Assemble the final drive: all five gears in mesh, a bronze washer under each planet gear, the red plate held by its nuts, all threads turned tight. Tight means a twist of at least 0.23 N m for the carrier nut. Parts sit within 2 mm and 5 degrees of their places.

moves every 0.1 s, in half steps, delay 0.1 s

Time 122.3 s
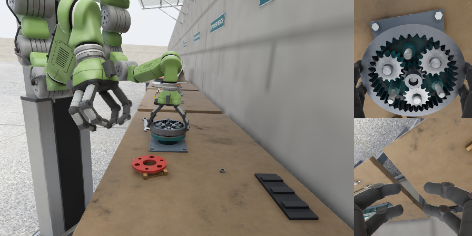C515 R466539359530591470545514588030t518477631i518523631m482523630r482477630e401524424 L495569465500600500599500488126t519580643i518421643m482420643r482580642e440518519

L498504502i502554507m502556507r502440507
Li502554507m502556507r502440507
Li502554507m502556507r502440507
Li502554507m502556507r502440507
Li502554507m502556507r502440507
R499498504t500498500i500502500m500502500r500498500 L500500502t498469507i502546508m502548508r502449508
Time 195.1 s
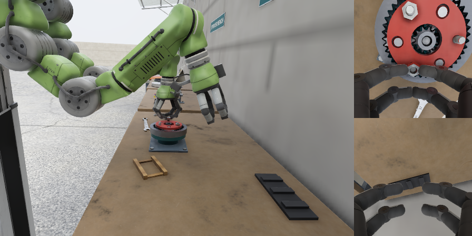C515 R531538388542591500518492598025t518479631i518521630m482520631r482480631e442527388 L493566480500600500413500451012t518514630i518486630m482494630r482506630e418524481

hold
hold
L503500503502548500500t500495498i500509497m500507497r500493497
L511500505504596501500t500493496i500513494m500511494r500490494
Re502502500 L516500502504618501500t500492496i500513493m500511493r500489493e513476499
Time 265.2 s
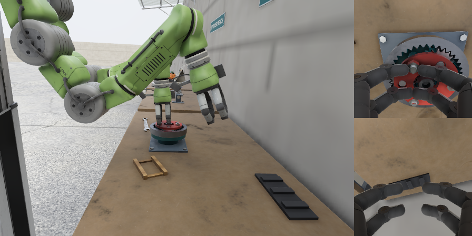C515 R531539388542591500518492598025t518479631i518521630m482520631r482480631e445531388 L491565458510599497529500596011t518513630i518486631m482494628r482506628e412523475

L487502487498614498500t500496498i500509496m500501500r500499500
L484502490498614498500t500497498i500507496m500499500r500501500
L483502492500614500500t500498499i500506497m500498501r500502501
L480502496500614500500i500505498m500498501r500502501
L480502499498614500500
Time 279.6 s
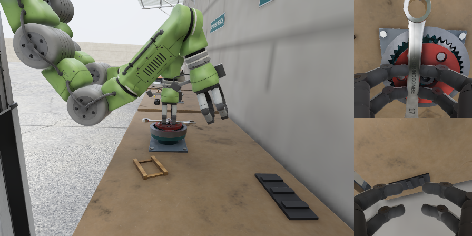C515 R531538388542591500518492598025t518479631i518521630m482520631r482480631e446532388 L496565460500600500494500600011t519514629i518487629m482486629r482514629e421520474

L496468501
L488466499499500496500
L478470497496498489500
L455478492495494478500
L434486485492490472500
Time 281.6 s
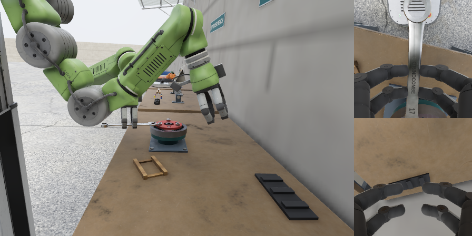C515 R531538388542591500518492598025t518479631i518521630m482520631r482480631e447533388 L458568450500600501473499596011t519514629i518487629m482486629r482514630e389526477

hold
L500500502
L503500503
L507500504502500498500
L509500504
L507500504
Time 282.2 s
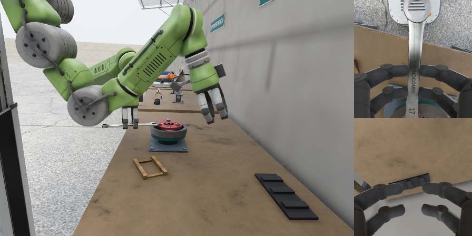C515 R531538388542591500518492598025t518479631i518521630m482520631r482480631e447533388 L459568450501600502473498596011t519514629i518487629m482486629r482514630e390526477

L501498506500502500500
L495498511500504500500
L495498513500504500500
L495498513500506500500
L495498513500508500500
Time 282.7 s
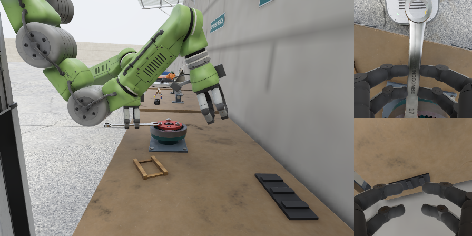C515 R531538388542591500518492598025t518479631i518521630m482520631r482480631e447533388 L460568452500600502476498597010t519514629i518488629m482486629r482513629e390526477

L497498514500508500500
L497498512500508500500
L500500510500508500500
L502500511500508500500
L506498510500506498500
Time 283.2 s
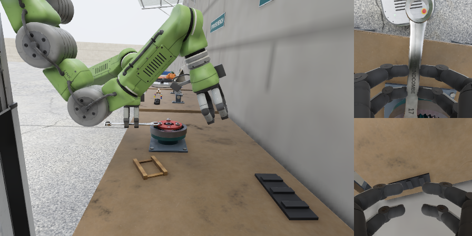C515 R531538388542591500518492598025t518479631i518521630m482520631r482480631e447533388 L460568455500600502485498599010t519514629i518488629m482486629r482513629e389526478

L508498508500504498500
L509498506500502500500
L507498504
L507498504
L505498503i501522486m501524483r501477485
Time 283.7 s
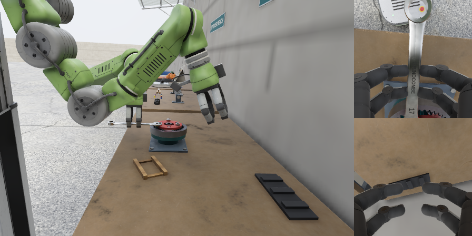C515 R531538388542591500518492598025t518479631i518521630m482520631r482480631e447533388 L462568456500600502488498599010t519514629i518487629m482486629r482514630e391526478

hold
hold
L496498507498510498500
L496498516498520500500
L497498524500526500500
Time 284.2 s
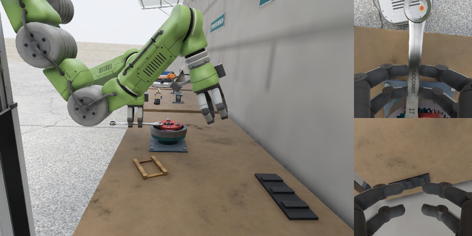C515 R531538388542591500518492598025t518479631i518521630m482520631r482480631e447533388 L463568457501600502492498600011t519514629i518487629m482486629r482514630e391525478

L498498528500532500500
L500498529500534500500
L501498531500534500500
L504498530500534498500
L506498530500534498500
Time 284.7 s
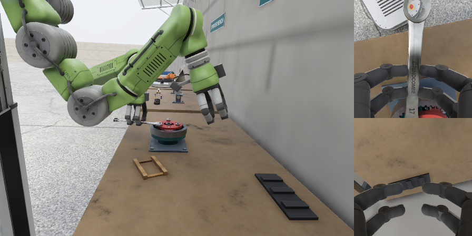C515 R531538388542591500518492598025t518479631i518521630m482520631r482480631e447533388 L463568464501600501521499598011t519514629i518487629m482486629r482514630e389524480

L507498530500534500500
L510498529500534500500
L512498529502534500500
L514498528502534498500
L513498523500528498500
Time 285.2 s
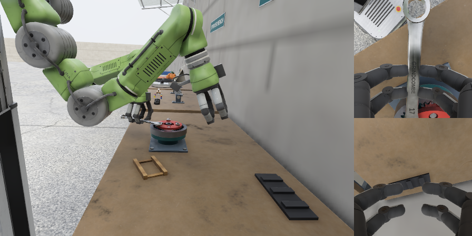C515 R531538388542591500518492598025t518479631i518521630m482520631r482480631e447533388 L466568472501600501553498585011t519514629i518487629m482486629r482514630e391522480

L510496519500520500500
L506496512500510500500
hold
L501498504
hold
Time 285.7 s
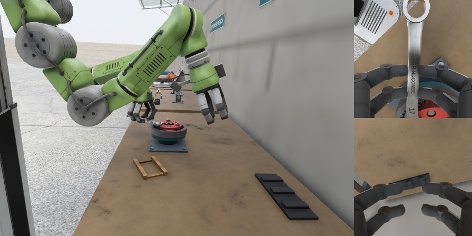C515 R531538388542591500518492598025t518479631i518521630m482520631r482480631e447533388 L467568474502600501561498579010t519514629i518487629m482486629r482514630e391522481

hold
L497498497500494500500
L492498492500488500500
L489498495
L485498501
L480496506
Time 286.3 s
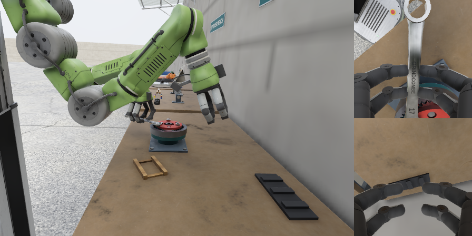C515 R531539388542591500518492598025t518479631i518521630m482520631r482480631e447533388 L466568473501600501557498582010t519514629i518487629m482486629r482514630e390522481

L476496507
L478490507
L480484506
L487474505
L495464505498502498500
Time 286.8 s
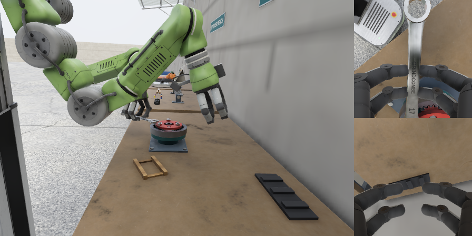C515 R531538388542591500518492598025t518479631i518521630m482520631r482480631e447533388 L461565475502600501557498582010t519514629i518487629m482486629r482514630e385521481

L507472514500510492500
L522484528502524484500
L539490546505540477500
L552490559508550473500
L561492565511556478500i501523486m501524483r501477486
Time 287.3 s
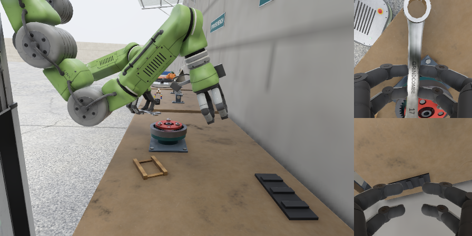C515 R531538388542591500518492598025t518479631i518521630m482520631r482480631e447533388 L469560484517599501575486565010t519514629i518487629m482486629r482514630e385522482

L565494568515558489500
L569498569514558501500
L567502566511556513500i501523485m501524482r501477485
L561506559505552522500
L551506548503544525500
